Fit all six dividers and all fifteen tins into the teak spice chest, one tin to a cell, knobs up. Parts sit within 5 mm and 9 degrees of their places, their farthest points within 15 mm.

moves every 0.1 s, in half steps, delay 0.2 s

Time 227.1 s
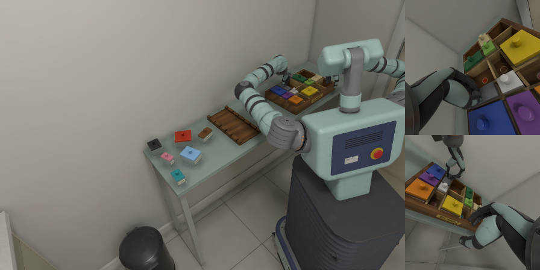C543 R638709549500600500479500598036t513515604i520564606m505563606e713690526 L588726583496600500443498418007t513471604i520452604m505451605e526681510

Lt500501500i500498500m500498500
Lt500501500i500497500m500497500
Lt500502500i500497500m500497500
Lt500506500i500494500m500494500
Lt500511500i500488500m500489500
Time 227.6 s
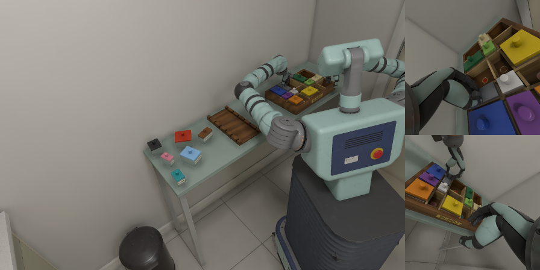C543 R638709549500600500479500598036t513515604i520564606m505563606e713690526 L588726583496600500443498418012t513473604i520449605m505448605e526681510

Li500490501
Li500493501
Lt500503500
hold
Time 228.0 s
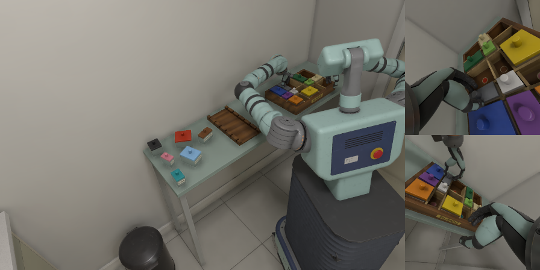C543 R638709549500600500479500598036t513515604i520564606m505563606e713690526 L588726583496600500443498418032t513483604i520438605m505438605e526681510

hold
hold
L499490496
L499474496
L493460491e496476498
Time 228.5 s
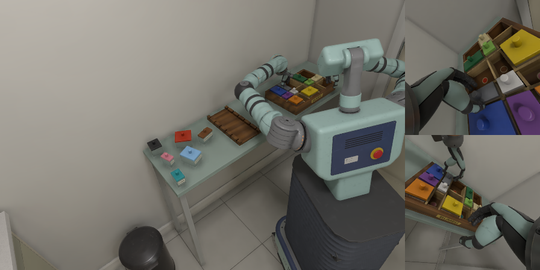C543 R638709549500600500479500598036t513515604i520564606m505563606e713690526 L588725583496600500443498418035t512485604i520437606m505437605e526680510

L467458474500496500500
L437464454500490500500
L419478439498488500500
L412490434496488499500
